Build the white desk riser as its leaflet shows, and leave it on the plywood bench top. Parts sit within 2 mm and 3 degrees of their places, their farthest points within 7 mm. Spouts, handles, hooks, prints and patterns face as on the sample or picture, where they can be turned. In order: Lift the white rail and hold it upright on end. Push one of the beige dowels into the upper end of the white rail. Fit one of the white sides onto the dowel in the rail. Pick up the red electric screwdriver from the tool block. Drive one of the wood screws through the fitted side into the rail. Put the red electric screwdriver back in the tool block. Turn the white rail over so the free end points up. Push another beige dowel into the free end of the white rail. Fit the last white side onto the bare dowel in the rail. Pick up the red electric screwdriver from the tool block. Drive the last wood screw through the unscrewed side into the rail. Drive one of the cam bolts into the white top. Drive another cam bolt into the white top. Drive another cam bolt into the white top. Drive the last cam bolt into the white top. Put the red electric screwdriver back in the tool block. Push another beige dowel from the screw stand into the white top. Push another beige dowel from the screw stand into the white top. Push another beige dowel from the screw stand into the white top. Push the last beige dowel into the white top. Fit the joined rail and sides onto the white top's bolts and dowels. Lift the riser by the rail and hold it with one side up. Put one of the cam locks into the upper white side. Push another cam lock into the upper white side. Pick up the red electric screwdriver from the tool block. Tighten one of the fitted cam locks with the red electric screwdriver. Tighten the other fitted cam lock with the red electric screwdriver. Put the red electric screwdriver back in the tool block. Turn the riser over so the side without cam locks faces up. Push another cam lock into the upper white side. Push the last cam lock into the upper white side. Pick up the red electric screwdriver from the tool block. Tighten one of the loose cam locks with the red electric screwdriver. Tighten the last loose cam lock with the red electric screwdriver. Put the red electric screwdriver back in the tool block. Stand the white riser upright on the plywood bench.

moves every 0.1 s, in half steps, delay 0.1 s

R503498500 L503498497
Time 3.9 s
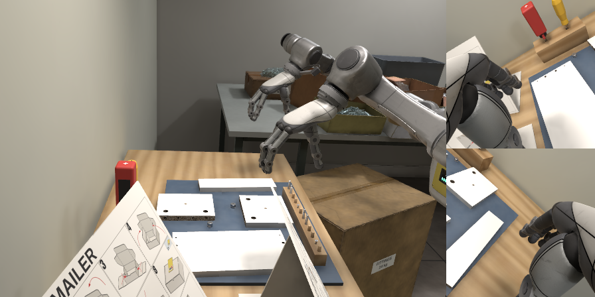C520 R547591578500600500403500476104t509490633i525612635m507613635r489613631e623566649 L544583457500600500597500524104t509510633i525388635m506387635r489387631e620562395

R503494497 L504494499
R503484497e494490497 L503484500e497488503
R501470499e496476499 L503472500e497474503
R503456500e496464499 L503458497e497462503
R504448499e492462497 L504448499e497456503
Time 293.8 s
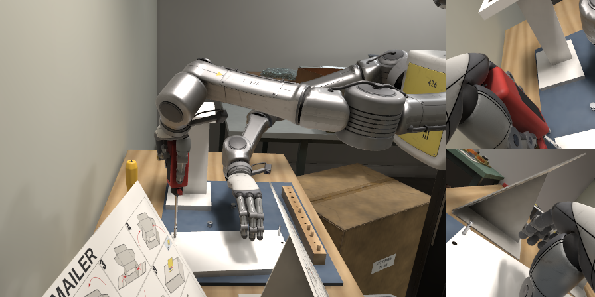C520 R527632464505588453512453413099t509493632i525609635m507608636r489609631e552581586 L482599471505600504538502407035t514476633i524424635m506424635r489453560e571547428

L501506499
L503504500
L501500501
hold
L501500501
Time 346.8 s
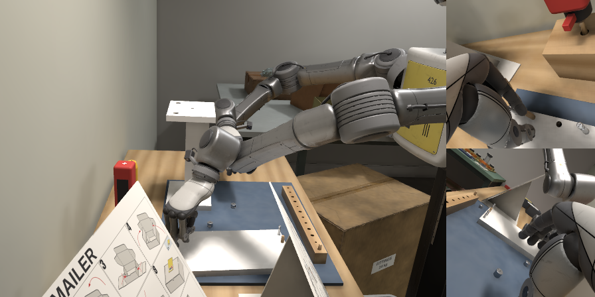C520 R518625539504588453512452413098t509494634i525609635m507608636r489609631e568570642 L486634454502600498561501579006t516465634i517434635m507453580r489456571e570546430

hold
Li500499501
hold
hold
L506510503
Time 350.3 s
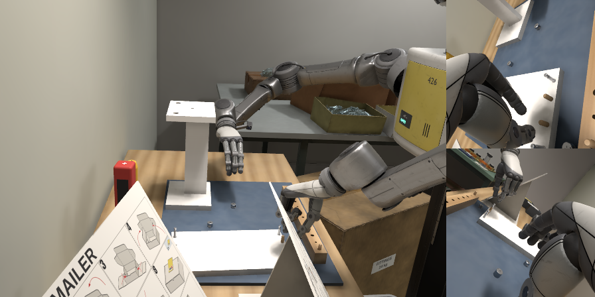C520 R518625539505588453512452413098t509494634i525609635m507608636r489609631e568570642 L552627460482598487572504430007t516466634i516432636m507453580r489456571e616530385

L552500502497538500500
L552500497496536499500
L547500494496534499500
L534498492497526500500
L524500493499516499500
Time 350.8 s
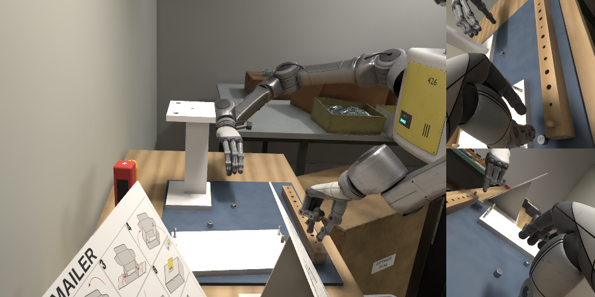C520 R518625539505588453512453413098t509494634i525609635m507608636r489609631e568570642 L566627460478597491542501409007t516466634i516432636m507453580r489456571e624524382

L511498497499508499500
hold
L500498500
hold
hold
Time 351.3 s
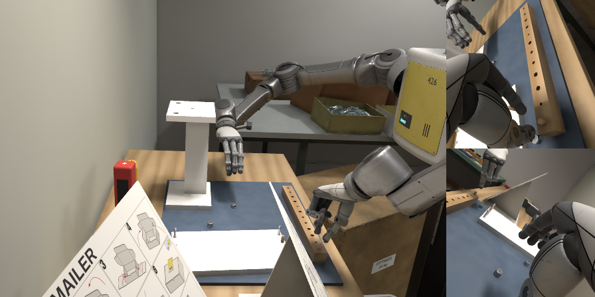C520 R518625539505588453512453413098t509494634i525609635m507608636r489609631e568570642 L568626459478597491537500407007t516466634i516432636m507453580r489456571e624523383

hold
L501500501
hold
hold
L501498501
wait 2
L503508503
L501520504
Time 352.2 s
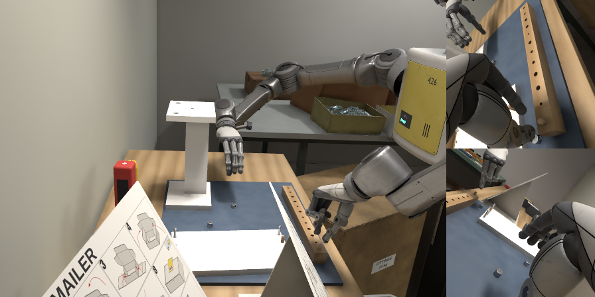C520 R518625539505588453512453413098t509494634i525609635m507608636r489609631e568570642 L568627459478597491537500407007t516466634i516432636m507453580r489456571e624523383

L501528504
L503530503
L503522503
L501514501
L503506500
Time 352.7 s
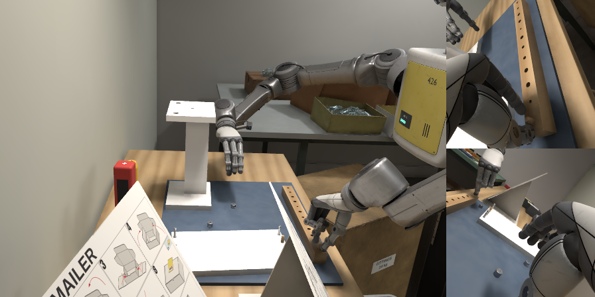C520 R518625539505588453512453413098t509494634i525609635m507608636r489609631e568570642 L568634460478597491537500407007t516466634i516432636m507453580r489456571e622530382

hold
hold
hold
Lt501498501i501505500
Lt501496501i501507500
Lt501495500i501507500
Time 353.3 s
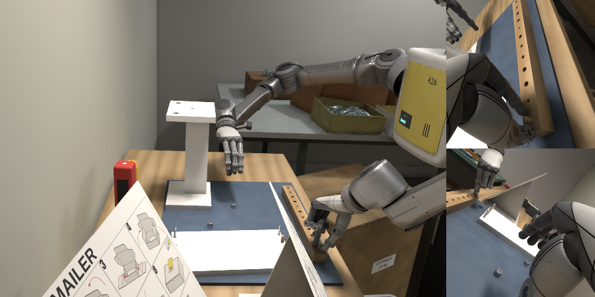C520 R518625539505588453512453413098t509494634i525609635m507608636r489609631e568570642 L568634460478597491537500407004t516464635i517436636m507453580r489456571e622531382

Lt501494500i501507500
Lt501494500i501507500
Lt500499500i500504499
Lt500495498i501508497m500500499r500500499
Lt501491497i501508497m500500496r500500497
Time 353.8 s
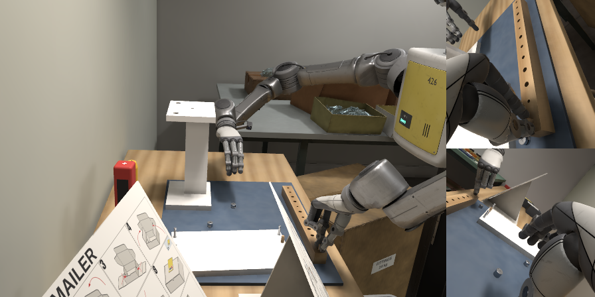C520 R518625539505588453512453413098t509494634i525609635m507608636r489609631e568570642 L568634460478597491537500407000t516463635i518443636m507453580r489456571e622531382

Lt501489496i501505498
Lt501490497i501504498m500500497r500500497
Li501504498m500500497r500500497
hold
Lm500500497r500499497
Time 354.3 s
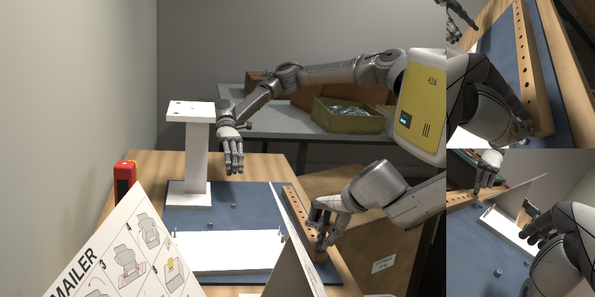C520 R518625539505588453512453413098t509494634i525609635m507608636r489609631e568570642 L568634460478597491537500407000t516463635i518444636m507453574r489456566e622531382

L501498501m500500497r500499497
L501494501
L501488501m500499497r500499498
L503480500
L503472500
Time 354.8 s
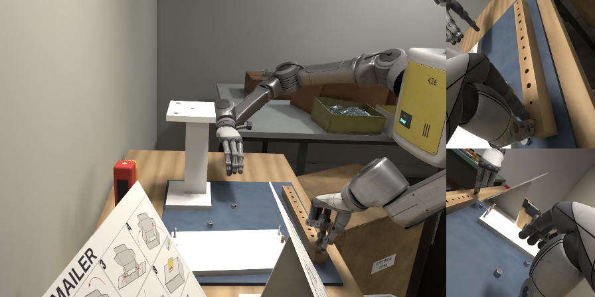C520 R518625539505588453512453413098t509494634i525609635m507608636r489609631e568570642 L568632460478597491537500407000t516463635i518444636m507452570r489454562e622529382

L501464501
L491460503500496500500
L474464502500490500500
L449474502500482500500
L421488504499474501500
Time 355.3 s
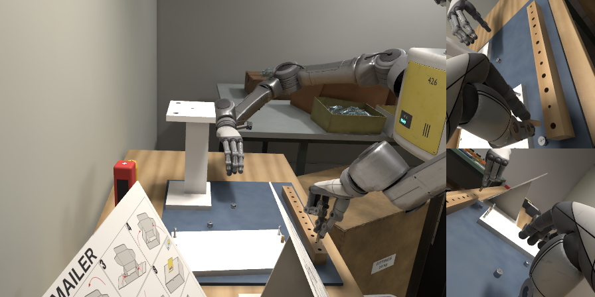C520 R518625539504588453512453413098t509494634i525609635m507608636r489609631e568570642 L563624460478597490544500410000t516463635i518444636m507452570r489454562e621522384

L402498505499466501500
L397502505500462500500e427508534
L395502504500462500500e426506541
L394502505500462503500e424508548
L394504505500462503500e428510547
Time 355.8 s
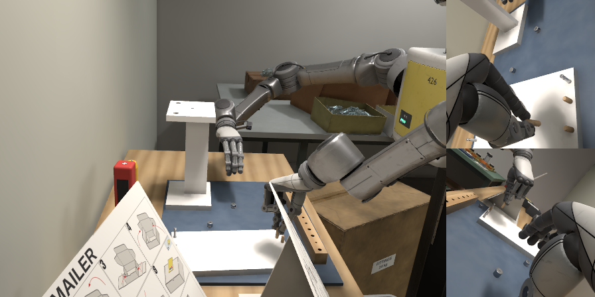C520 R518625539505588453512453413098t509494634i525609635m507608636r489609631e568570642 L539624461483597484567499426000t516463635i518444636m507452570r489454562e607522391

L394502505500462503500
L394502505499462501500
L395504504499462501500t503490497i500503498
L394504502499462504500e432514568
L394504502499462504500e434512575
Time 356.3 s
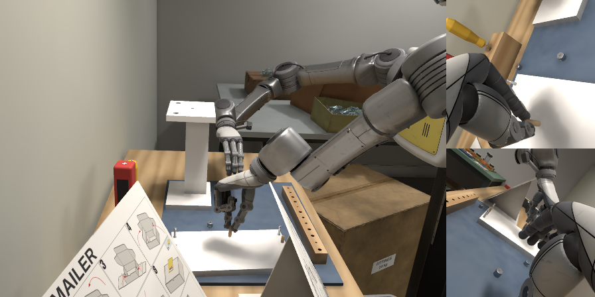C520 R518625539505588453512453413098t509494634i525609635m507608636r489609631e568570642 L508626461490597479590499456000t516463635i518444636m507452570r489454562e586524409

L395502504499462501500
L398504504499464501500
L412510504500468503500
L435518502499476504500
L462522498497486503500
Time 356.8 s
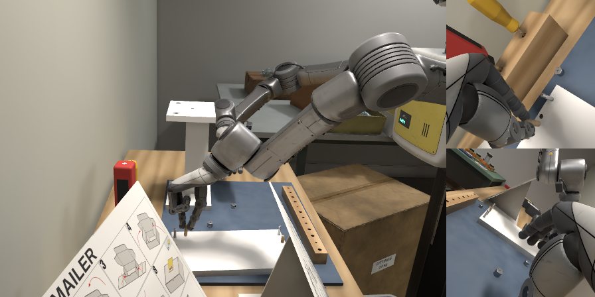C520 R518625539505588453512453413098t509494634i525609635m507608636r489609631e568570642 L484628462497597477599499483000t516463635i518444636m507452570r489454562e573529427

L484520498499494501500e488540511
L499512499e496532499
Le499522496
hold
hold
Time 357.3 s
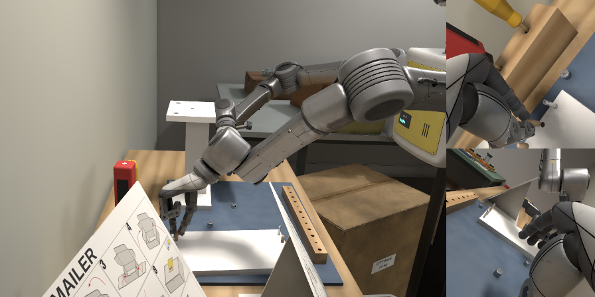C520 R518625539505588453512453413098t509494634i525609635m507608636r489609631e568570642 L482631462497597476599500486000t516463635i518444636m507452570r489454562e572534427

hold
L501502499500500503500
L501506499499500504500
L503510497497500506500
L503510500499500504500
L503510500500500503500
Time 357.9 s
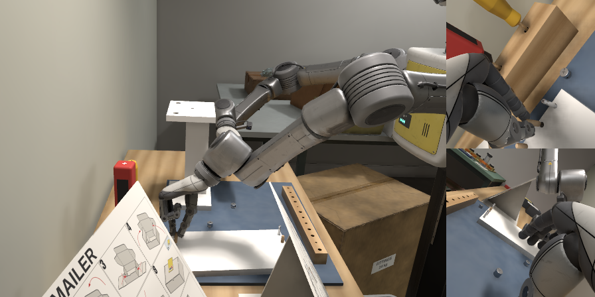C520 R518625539505588453512452413098t509494634i525609635m507608636r489609631e568570642 L482633462494597475599502486000t516463635i518444636m507452570r489454562e572537427

L501506499
L503504497
L504502499
hold
L503500500
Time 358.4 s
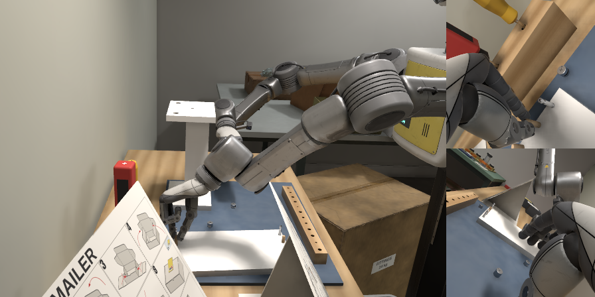C520 R518625539505588453512452413098t509494634i525609635m507608636r489609631e568570642 L482634462493597475599503486000t516462635i518443636m507452570r489454562e572538426

hold
hold
Lt501495499i500502500
Lt500499500i500499500
Lt500501500
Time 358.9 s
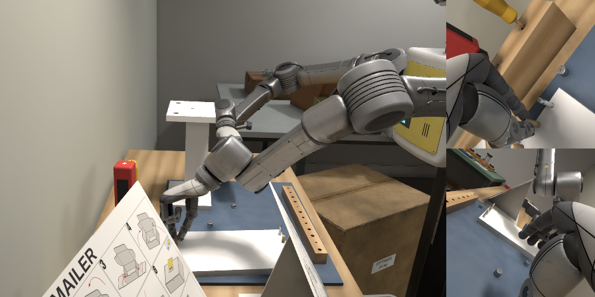C520 R518625539505588453512452413098t509494634i525609635m507608636r489609631e568570642 L482635462493597475599503486000t516463635i517442636m507452570r489454562e572538426

L501498499
Lt500501500i500500501
Lt500501500
Lt499505499i499496500m500500501
Lt499507499i499492499m500501505r500501504
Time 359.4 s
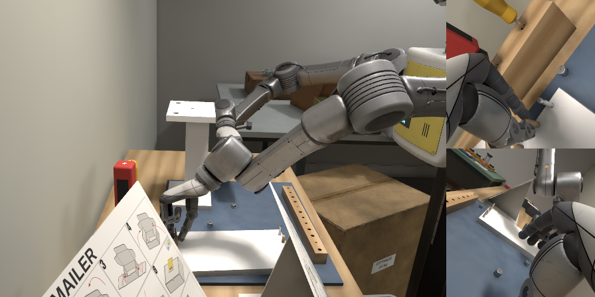C520 R518625539505588453512452413098t509494634i525609635m507608636r489609631e568570642 L482635462493597475599503486003t516465635i517441636m507452570r489454562e572538426

Lt499505499m500501507r500501506
Lt500501500m500501507r500501506
Lt501498500i500498499m500500502r500501505
Lt501497500m500500502
Lt501497500m500500502
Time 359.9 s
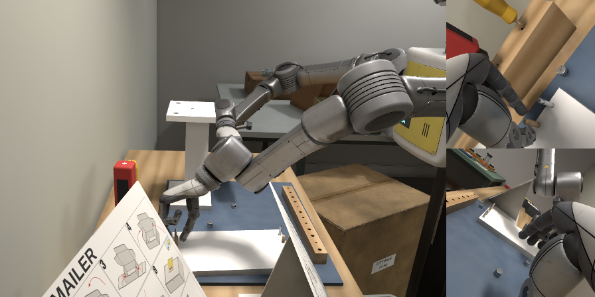C520 R518625539505588453512452413098t509494634i525609635m507608636r489609631e568570642 L482635462493597475599503486008t516468634i517434635m507453578r489456571e572538426

Lt501497500
Lm499500502
hold
L503496500
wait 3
L503492497
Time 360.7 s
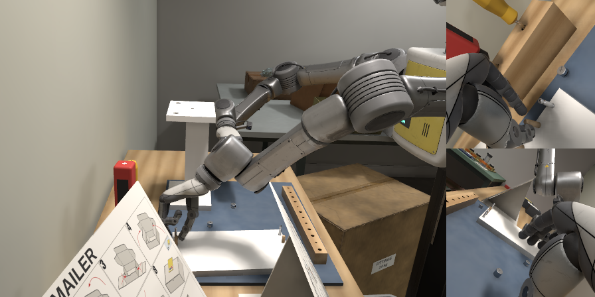C520 R518625539505588453512452413098t509494634i525609635m507608636r489609631e568570642 L482634462493597475599503486006t516465634i517434635m506453580r489456571e572538426

L504484499501500501500
L506478497507500499500
L511478495514500497500
L517484492523500495500e515486478
L521494491528500492500e518494472
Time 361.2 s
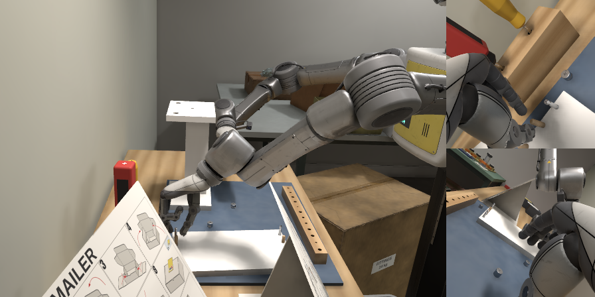C520 R518625539505588453512452413098t509494634i525609635m507608636r489609631e568570642 L484630462495599484599503486006t516465634i517434635m506453580r489456571e575535422

L517500492524502493500e512500480
L513504493517500495500e506506489
L507508499
L503512500
L503514500
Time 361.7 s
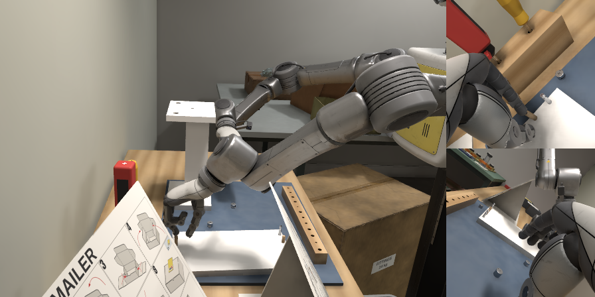C520 R518625539505588453512452413098t509494634i525609635m507608636r489609631e568570642 L486632461499600497599501486005t516465634i517434635m506453580r489456571e577535418

L504518499
L504522499i499499501
L504524499
L504524499i499498501
L506524497i499497501
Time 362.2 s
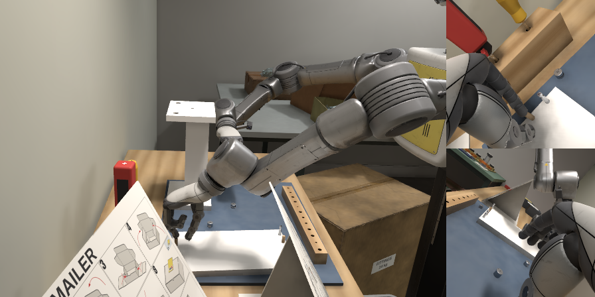C520 R518625539504588453512452413098t509494634i525609635m507608636r489609631e568570642 L486634461498600497599502486005t516465634i517436635m506453580r489456571e577538418

hold
Li499495502
hold
Li499494502
Li499493502
Rt500501500
R503496500500502497500t501504500i500496500m500497500r500496500 L507520499i499492502
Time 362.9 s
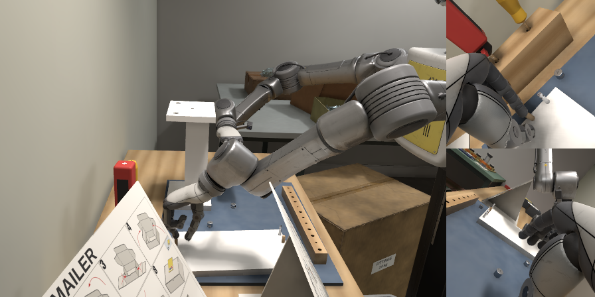C520 R518625539504588453512452413098t509494634i525609635m507608636r489609631e568570642 L486634461497600497599502486004t516465634i517437635m506453580r489456571e577539418

R507492502499504493500t500507501i500497501m500499500 L507516499
R517484506495506486500t500520502i500490502m500494500 L506508497i498491502
R525476509491510479500t500499500i500499500m500498500 L506494497
R534470512488514473500t499506500i500497500m500498500 L504480499i498491502
R539468515488516470500t499491499i500504499m500501500 L503466500i500499500
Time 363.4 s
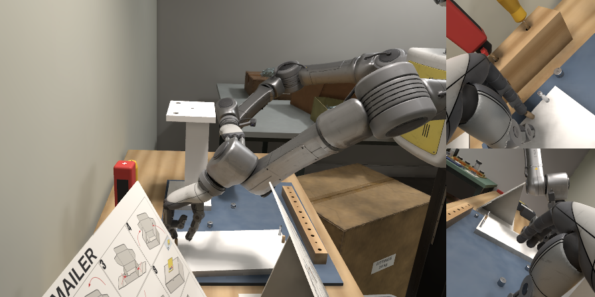C520 R523620541513584447498447415083t511503635i525602636m507604636r489605631e572570647 L486633461499600497599501486008t516465634i516429637m506453581r489456571e577536418

R541466516488516470500t499494499i500502499 L506466500i501504499
R541466516488516470500 L506476500
R538468516486516469500 L503488500i500503499
R536470515488516467500 L501496499
R524474513488514467500
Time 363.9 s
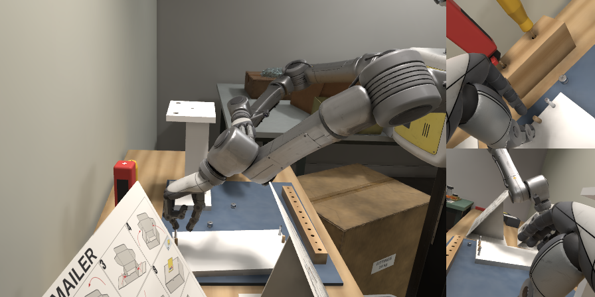C520 R533611545527572436470443424090t510498634i525604635m507604636r489605631e582569657 L486627461499600496599500486006t516465634i517434636m506453581r489456571e578532418

R504482513486516469500
R481490512486516469500
R464498512486516469500
R453500512488516470500
R449502510488516470500
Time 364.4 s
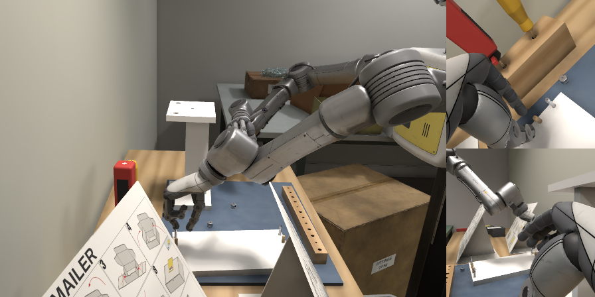C520 R528609548535554424444447436091t510498634i525604635m507604636r489605631e584573658 L486628461499600496599500486006t516465634i517434636m506453581r489456571e578532418

R449502508488516470500
R450502503489516469500
R449502499489516469500
R449502496488518470500
R451504492488518470500
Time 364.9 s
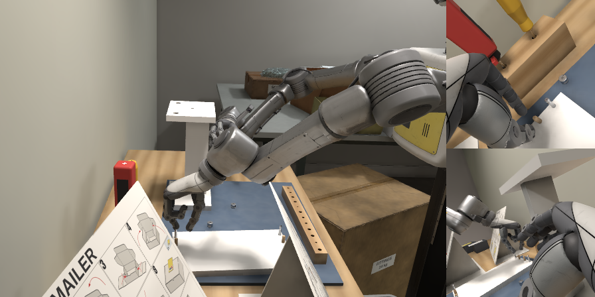C520 R514609549536535414423459451091t510498634i525604635m507604636r489605631e581578653 L486628461499600496599500486006t516465634i517434636m506453581r489456571e578532418

R451502492489518469500
R451502492489516469500
R451502495488518470500
R452502493488518470500
R452502493486518469500
